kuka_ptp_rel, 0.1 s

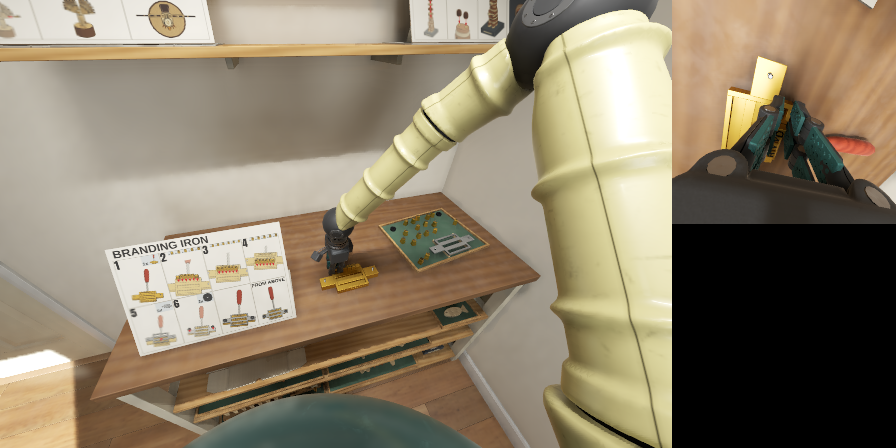R joints 131 3 35 116 -72 -29 -25, 635 47 56, 16 6 -99, 92 36 17, 12. Torso joints 656. Base. Camera 135 6 665, 77 6 -64, 7 -100 0

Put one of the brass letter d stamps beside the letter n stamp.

PTP_REL {A1 -0.18, A2 -0.07, A3 -0.26, A4 -0.09, A5 -0.21, A6 0.25, A7 0.06}
GRIP(0.2)
